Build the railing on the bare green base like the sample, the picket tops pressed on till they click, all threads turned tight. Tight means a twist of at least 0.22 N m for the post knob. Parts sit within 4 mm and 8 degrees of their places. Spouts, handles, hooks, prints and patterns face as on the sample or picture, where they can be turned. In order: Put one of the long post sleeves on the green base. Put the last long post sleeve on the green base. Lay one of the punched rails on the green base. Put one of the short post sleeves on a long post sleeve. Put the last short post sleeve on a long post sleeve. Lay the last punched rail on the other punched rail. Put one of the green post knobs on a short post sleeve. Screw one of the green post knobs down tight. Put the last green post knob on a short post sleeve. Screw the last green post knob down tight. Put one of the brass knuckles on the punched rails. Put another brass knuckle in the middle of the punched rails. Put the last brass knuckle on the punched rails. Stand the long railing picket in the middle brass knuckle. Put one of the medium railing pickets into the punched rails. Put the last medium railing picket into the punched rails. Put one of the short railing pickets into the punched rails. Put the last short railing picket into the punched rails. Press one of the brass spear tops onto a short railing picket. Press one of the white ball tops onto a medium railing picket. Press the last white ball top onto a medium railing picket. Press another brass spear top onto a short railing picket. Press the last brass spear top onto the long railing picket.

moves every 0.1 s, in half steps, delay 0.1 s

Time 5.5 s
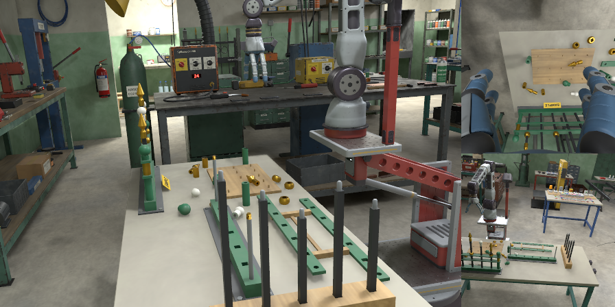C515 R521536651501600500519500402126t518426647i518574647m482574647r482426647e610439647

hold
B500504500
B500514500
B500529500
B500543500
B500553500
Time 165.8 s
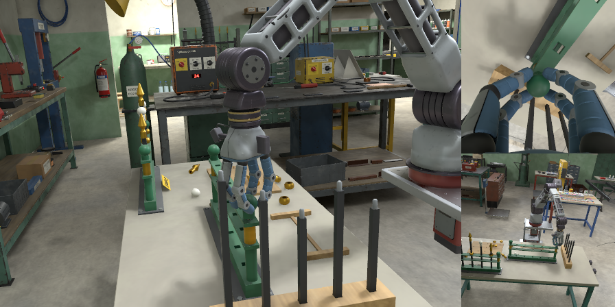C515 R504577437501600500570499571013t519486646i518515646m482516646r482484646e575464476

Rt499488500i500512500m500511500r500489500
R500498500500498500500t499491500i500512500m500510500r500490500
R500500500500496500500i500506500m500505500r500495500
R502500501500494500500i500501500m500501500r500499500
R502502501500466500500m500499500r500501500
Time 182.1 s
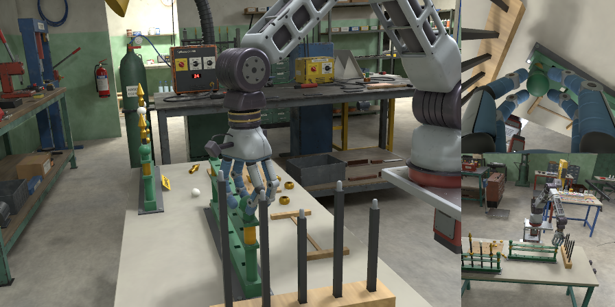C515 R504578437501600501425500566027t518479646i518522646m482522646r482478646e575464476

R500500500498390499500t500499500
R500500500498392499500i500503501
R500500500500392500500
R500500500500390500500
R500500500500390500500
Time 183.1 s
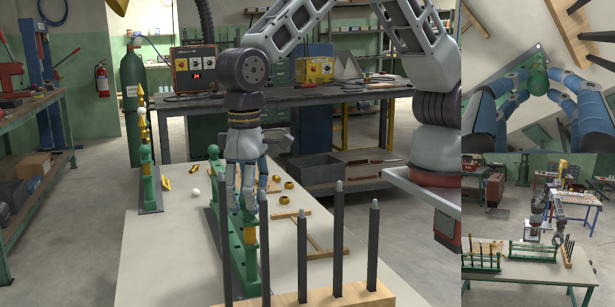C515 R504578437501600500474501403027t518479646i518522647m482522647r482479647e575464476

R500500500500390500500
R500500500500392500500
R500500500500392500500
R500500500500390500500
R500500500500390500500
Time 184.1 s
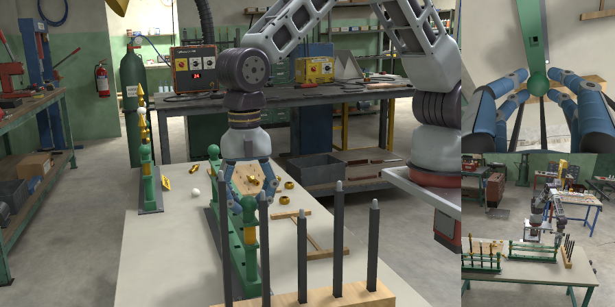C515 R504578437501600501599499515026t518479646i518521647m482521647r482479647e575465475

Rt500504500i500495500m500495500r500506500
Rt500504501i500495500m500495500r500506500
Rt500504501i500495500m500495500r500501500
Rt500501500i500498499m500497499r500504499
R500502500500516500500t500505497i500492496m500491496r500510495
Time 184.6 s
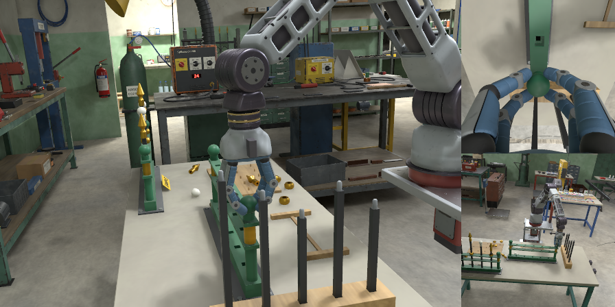C515 R504578437501600500597499523015t518484647i518515647m482516647r482485648e575465476

R500502500502558501500t500507496i500488495m500487495r500515494
R500500500502594501500m500488495r500513494
R500498500500606500500r500512496
R500498500500608500500t500506497r500512495
R500498500500610500500m500490496
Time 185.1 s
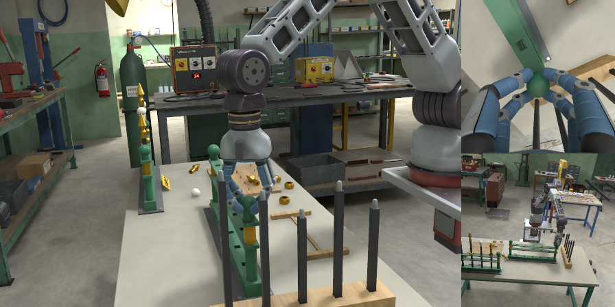C515 R504578437501600500594499466011t518486646i518513646m482513646r482487646e575465475

R500498500500610500500m500489496
R500498500500610500500t500507497i500488495m500488495r500514494
R500498500500610500500t500508497i500486494m500486494r500516493
R500498500500610500500t500509497m500485494
R500498500500610500500i500486494
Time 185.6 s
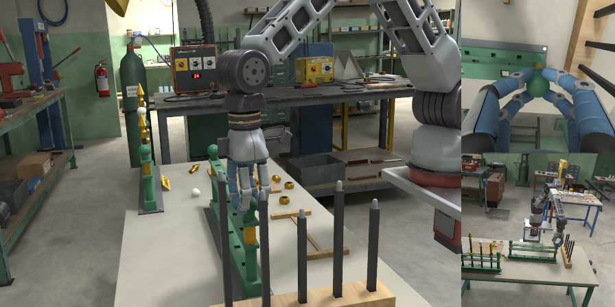C515 R504578437501600500520500402010t519486645i518513646m482513646r482487646e575465476

R500498500500610500500
R500498500500610500500r500517493
R500496500500610500500
R500496500500610500500
R500498500500610500500t499507497i500487495m500488495r500514494
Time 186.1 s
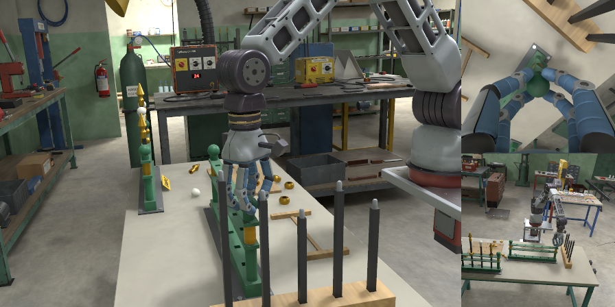C515 R504578437501600500427501432010t519487646i518513646m482513646r482487646e575465475

R500498500500610500500i500486494m500486494r500515493
R500496500500610500500t499508496r500516493
R500496500500610500500
R500496500500608500500t499507497i501488495m501487495r501514494
R500496500500608500500i501487495m501486494r501515494
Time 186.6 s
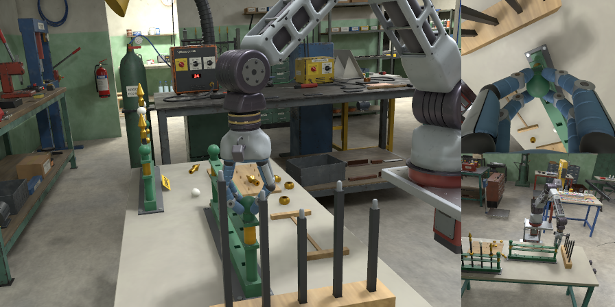C515 R504578437501600501404501527010t519487645i518513646m482513646r482487646e575465475

R500496500500610500500t499505498i501491497m501490496r501511496
R500496500500610500500i501490496r501512495
R500496500500610500500t500507497i501488495m501488495r501514494
R500496500500610500500t500505498i501491496m501490496r501512495
R500496500500610500500t500506497i501489495m501488495r501513494
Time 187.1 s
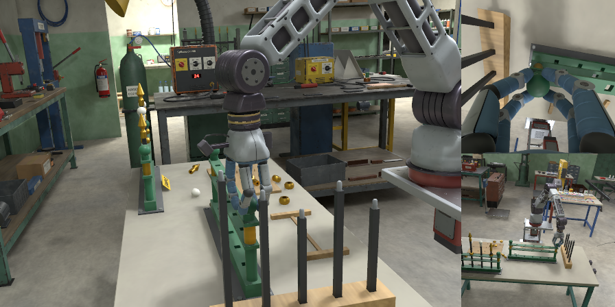C515 R504578437502600500472500596010t519486646i518513646m482513646r482487647e575465475

R500496500500610500500t499505498i501491496m501490496r501512495
R500496500500610500500t499506497i501489495m501489495r501513494
R500496500502594501500t500504498i500493497m500493497r500508497
R500496500502552501500t500501500i500499500m500499500r500501500
R500496500500518500500t500499500i500501500m500501500r500499500
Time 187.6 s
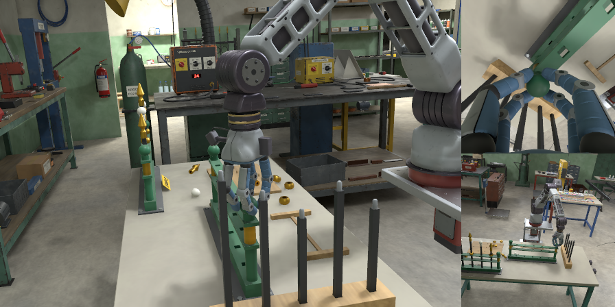C515 R504578437501600500564499577010t519486645i518513646m482513646r482487646e575465476

hold
Rt500499500i500501500m500501500r500499500
Rt500499500
Rt500496500i500504500m500504500r500496500
Rt500490500i500509499m500509499r500490499
Rt500489500i500512499m500512499r500487499
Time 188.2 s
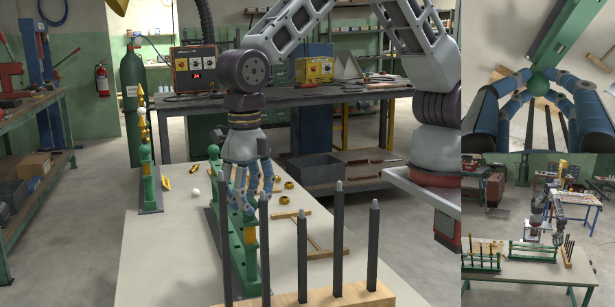C515 R504578437501600500570499571016t519483646i518516647m482516647r482484647e575465476

R500500500500498500500t500494501i500508500m500508500r500491500
R500500500500496500500i500503501m500503501r500497500
R500500500500490500500r500501500
R500502500500454500500m500499500
R500502500500414500500
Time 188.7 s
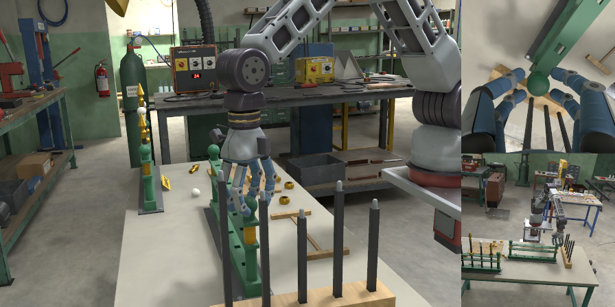C515 R504578437501600500567499574035t519474647i518526647m482526647r482474647e575465476

R500500500500396500500
R502500501500394500500t499502500i500498500m500498500r500501500
R500500500500394500500i500499500m500499500
R500500500500394500500t500507498i500491498m500491498r500509498
R500500500500392500500t500502500i500499500m500499500r500501500
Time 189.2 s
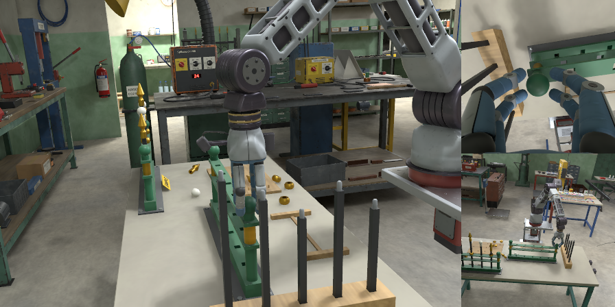C515 R504578437501600500484500599032t518476647i518524647m482524647r482475646e575465476

R500500500500392500500t500502500i500498500m500498500r500502500
R500500500500394500500t500508498i500488497m500489497r500511497
R500500500498394499500t500499500i500500501m500500501r500500501
R500500500498392499500t500498501i500502501m500502501
R500500500500392500500i500506502m500506502
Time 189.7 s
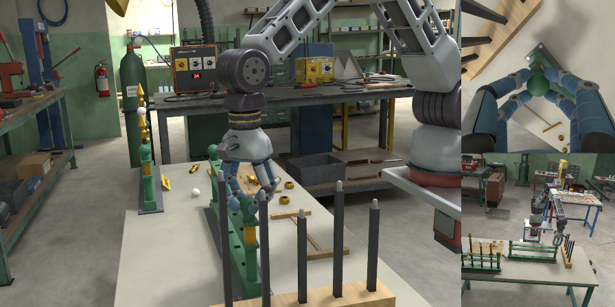C515 R504578437501600500408501540017t518483645i518516645m482516645r482483645e575465476

R500500500500394500500i500503500
R500500500500394500500r500499500
R500500500500392500500
R500500500500392500500
R500500500500394500500
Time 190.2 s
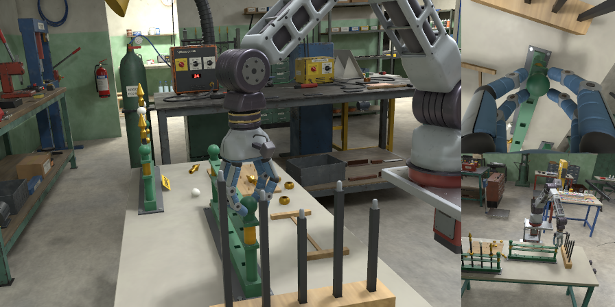C515 R504578437501600500417501444027t518478647i518522647m482521647r482478647e575465476

R500500500500394500500
R500500500500392500500
R500500500500392500500
R500500500500394500500
R500500500500394500500
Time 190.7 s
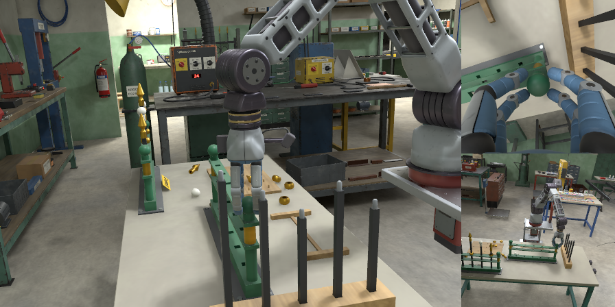C515 R504578437501600501502500400027t518478647i518522646m482521647r482478647e575465476

R500500500500392500500
R500500500500392500500
R500500500500394500500
R500500500500394500500
R500500500500392500500
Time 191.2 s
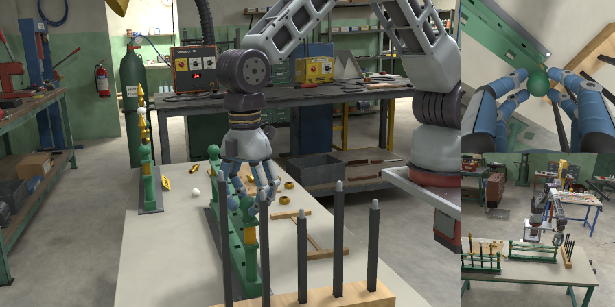C515 R504578437501600500585499447027t518478647i518522646m482521647r482478647e575465476

R500500500500400500500t500503500i500499500m500498500r500502500
R500502500500436500500t500506500i500495500m500494500r500505500
R500502500500474500500t500506500r500505500
Rt500506500i500495500m500494500r500505500
Rt500506500i500495500m500494500r500506500
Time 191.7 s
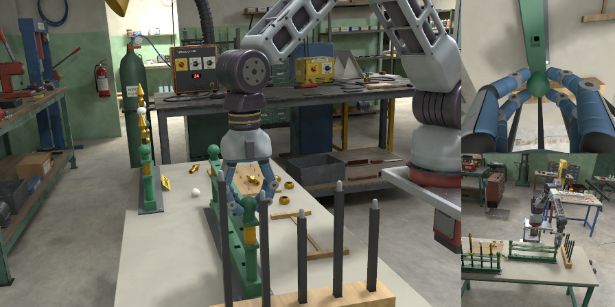C515 R504578437501600500599499514019t518483647i518518647m482517647r482482647e575465475

Rt500501499i500495500m500499499
Ri500498500r500501499
R500500500500508500500t500511495i500489495m500486494r500513494
R500500500500542500500t500520492i500478489m500474488r500524488
R500500500500582500500t500525488i500469483m500466482r500532482
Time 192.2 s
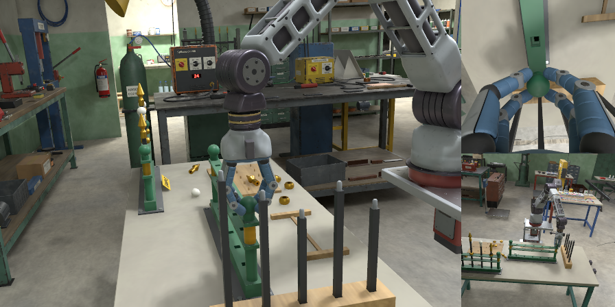C515 R504578437501600500599499512013t518486646i518515647m482515646r482485647e575465475

R500498500500600500500m500468483r500530484
R500498500500604500500r500529484
R500496500500604500500
R500496500500604500500t498518490i500473485
R500496500500604500500
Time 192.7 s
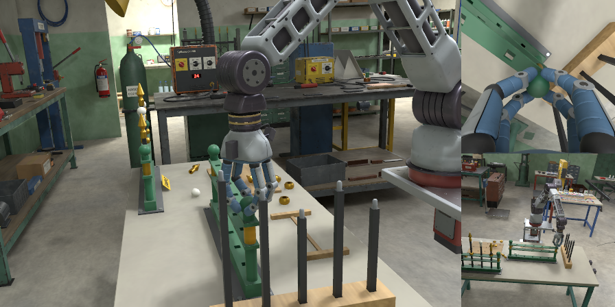C515 R504579437501600500573499432003t520492645i518512645m482512646r482488645e575465475

R500496500500604500500
R500496500500604500500
R500496500501604498500
R500496500501604498500
R500496500500604500500
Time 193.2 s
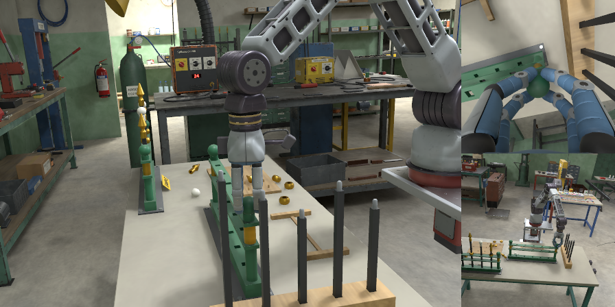C515 R504579437501600500485500401003t520492645i518512645m482512646r482488645e575465475

R500496500500604500500
R500496500500604500500
R500496500500606500500
R500496500498602499500
R502496501498580499500
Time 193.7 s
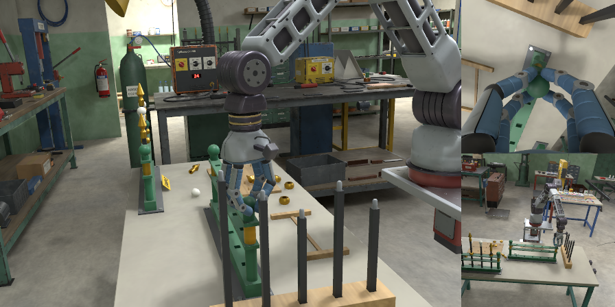C515 R504579437500600501410501456003t520492645i518512645m482512646r482488645e575465475

R502496501501560498500
R500496500501550498500
R500496500500548500500
R502496501500548500500
R502496501498548499500
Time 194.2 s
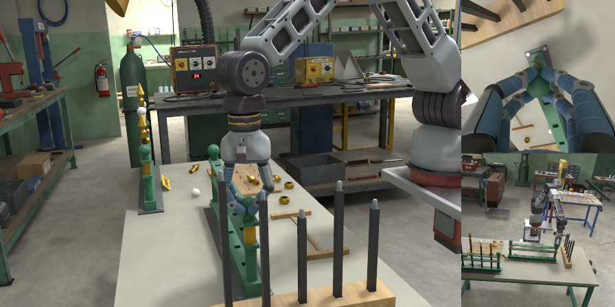C515 R504579437501600501401501515003t520492645i518512645m482512646r482488645e575465475

R502496501498548499500
R502496501500548500500
R502496501500546500500
R502496501500546500500
R500496500500548500500
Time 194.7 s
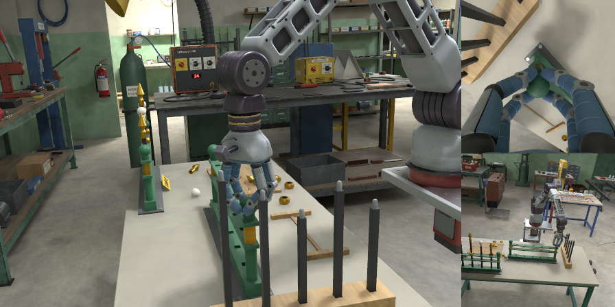C515 R504579437501600501417501556003t520492645i518512645m482512646r482488645e575465475

R500496500500548500500
R502496501498548499500
R502496501498548499500
R500496500500548500500
R500496500500548500500
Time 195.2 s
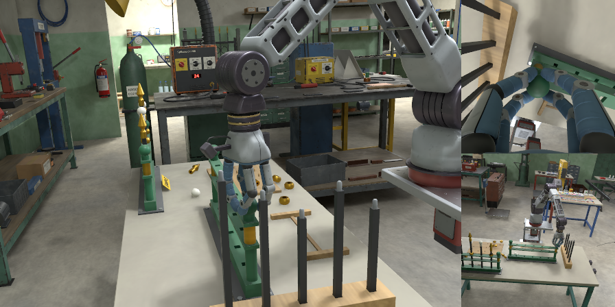C515 R504579437501600500450501586003t520492645i518512645m482512646r482488645e575465475

R500494500499548502500
R500494500499548502500
R500496500500546500500
R500496500500548500500
R500494500500548500500
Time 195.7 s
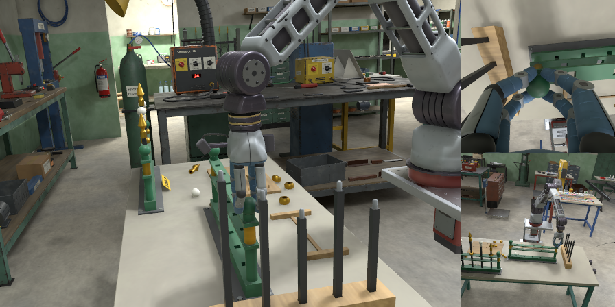C515 R504579437501600500491500600003t520492645i518511645m482512646r482488645e575465475

R501494498500546500500
R500496500500536500500
R500494500499524502500
R500500500500500500500
hold
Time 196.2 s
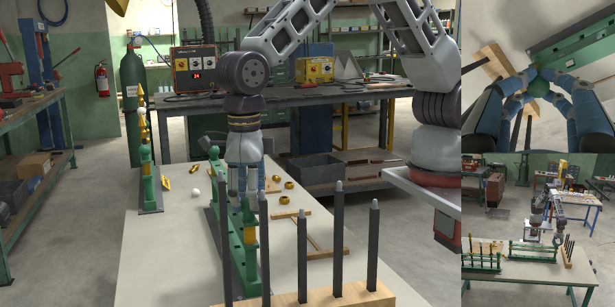C515 R504579437501600500525499597003t520492645i518511645m482512646r482488645e575465475

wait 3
R500500500500500500500m500470483
Rt499513493i500478489m500475487r500523488
Rt499499498i500494496m500492495r500507496
Rt499486501i500510501m500509500r500490501
Rt499483502i500515502m500514501r500486501
